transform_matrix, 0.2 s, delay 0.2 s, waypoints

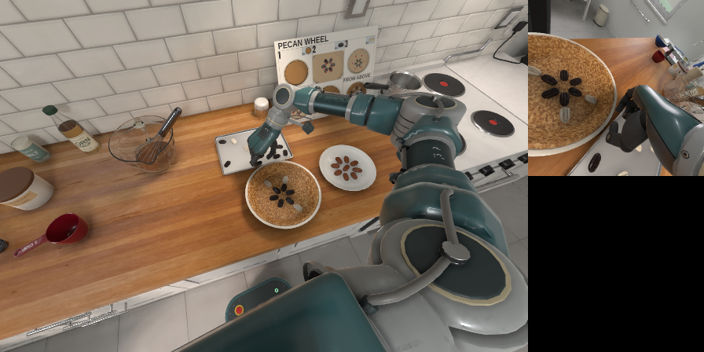R 484 -198 55, 0 0 -100, -27 96 0, 11, tips 18 28 106, 18 65 107, 7 44 74, -10 40 65, -22 40 58. Base. Head -24 58. Camera 116 -33 616, 48 -21 -85, -41 -91 0
matrix: -0.964 -0.265 -0.005 0.484 -0.265 0.964 -0.001 -0.198 0.005 0.000 -1.000 0.055; gripper: 0.011; thumb: 0.018 0.028 0.106; index: 0.018 0.065 0.107; middle: 0.007 0.044 0.074; ring: -0.010 0.040 0.065; little: -0.022 0.040 0.058
base: 0.000 0.000 0.000
head: -0.425 1.016

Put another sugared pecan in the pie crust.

matrix: -0.977 -0.214 0.002 0.595 -0.214 0.977 -0.004 -0.172 -0.001 -0.004 -1.000 0.045; thumb: 0.018 0.029 0.106; ring: -0.010 0.039 0.065; little: -0.022 0.039 0.059
